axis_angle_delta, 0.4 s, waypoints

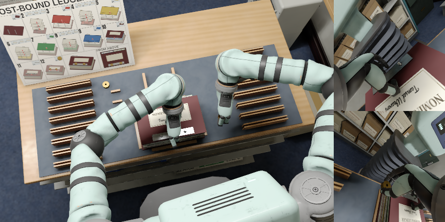R 343 -164 125, 0 0 -100, -94 35 0, 18, tips 13 24 105, 20 54 105, 5 55 105. L 327 6 78, 0 0 -100, 100 0 0, 24, tips 14 -14 91, 14 -65 92, 5 -37 62. Base. Camera 57 90 1132, 32 -8 -95, -21 -98 1

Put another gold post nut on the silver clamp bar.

right position: 0.0 0.0 0.0; gripper: 0.3; thumb: 0.1 0.6 -0.2; index: -0.1 -0.2 -0.1; middle: 0.1 -0.3 -0.1
left position: 0.0 0.0 0.7; gripper: 2.5; thumb: 0.0 0.0 0.0; index: 0.0 0.0 0.0; middle: 0.0 0.0 0.0
